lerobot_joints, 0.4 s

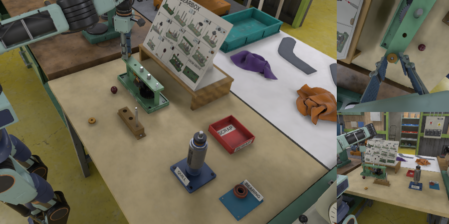R joints -151 -74 -107 77 -69 78 -86, 624 68 145, 0 0 -100, -79 -62 0, 37. Torso joints 442. Base. Camera 65 -837 826, 48 52 -71, 76 -64 5
{"j1.pos": -150.7, "j2.pos": -73.7, "j3.pos": -107.4, "j4.pos": 76.6, "j5.pos": -69.4, "j6.pos": 77.7, "j7.pos": -85.6, "grip.pos": 27, "t1.pos": 442.1, "forward.pos": 0.0, "left.pos": 0.0, "turn_left.pos": 0.0}

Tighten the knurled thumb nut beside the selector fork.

{"j1.pos": -150.1, "j2.pos": -74.7, "j3.pos": -106.0, "j4.pos": 76.7, "j5.pos": -70.8, "j6.pos": 78.6, "j7.pos": -138.9, "grip.pos": 27, "t1.pos": 441.8, "forward.pos": 0.0, "left.pos": 0.0, "turn_left.pos": 0.0}
